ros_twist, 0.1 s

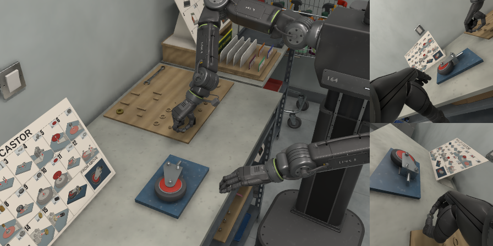R 394 -472 71, -1 1 -100, 87 -49 -1, 3, tips 15 27 90, 15 49 92, 5 36 56, -8 34 50, -18 34 45. L 588 -168 117, 12 -26 -96, -41 87 -29, 81, tips 13 10 103, 18 -89 104, 3 -90 105, -11 -90 102, -24 -88 86. Base. Camera 1316 100 938, -68 -41 -61, -52 85 0

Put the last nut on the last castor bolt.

right_twist: {linear: {x: 0.197, y: 0.091, z: 0.019}, angular: {x: 0.00, y: 0.00, z: 0.07}}
right_gripper: {position: 0.000}
right_thumb: {thumb_x: 0.000, thumb_y: 0.000, thumb_z: 0.000}
right_index: {index_x: 0.000, index_y: 0.000, index_z: 0.000}
right_middle: {middle_x: 0.000, middle_y: 0.000, middle_z: 0.000}
right_ring: {ring_x: 0.000, ring_y: 0.000, ring_z: 0.000}
right_little: {little_x: 0.000, little_y: 0.000, little_z: 0.000}
left_twist: {linear: {x: 0.000, y: 0.000, z: 0.000}, angular: {x: 0.00, y: 0.00, z: 0.00}}
left_gripper: {position: 0.081}
left_thumb: {thumb_x: 0.000, thumb_y: 0.000, thumb_z: 0.000}
left_index: {index_x: 0.000, index_y: 0.000, index_z: 0.000}
left_middle: {middle_x: 0.000, middle_y: 0.000, middle_z: 0.000}
left_ring: {ring_x: 0.000, ring_y: 0.000, ring_z: 0.000}
left_little: {little_x: 0.000, little_y: 0.000, little_z: 0.000}
cmd_vel: {linear: {x: 0.000, y: 0.000}, angular: {z: 0.00}}
